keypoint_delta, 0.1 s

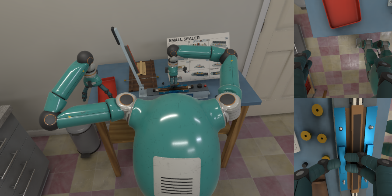R 104 754 959, -1 100 -7, 6 -7 -100, 6, tips 0 -13 129, 12 11 130, -12 11 131. L -311 652 767, 0 100 0, 100 0 -8, 126, tips 0 75 145, 12 -74 147, -12 -74 147. Base. Camera 826, -5 66 75, 100 8 0

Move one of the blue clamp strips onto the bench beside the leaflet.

R500492500500500494500500506t500504498i500497498m500497498 L500500500 B500500500
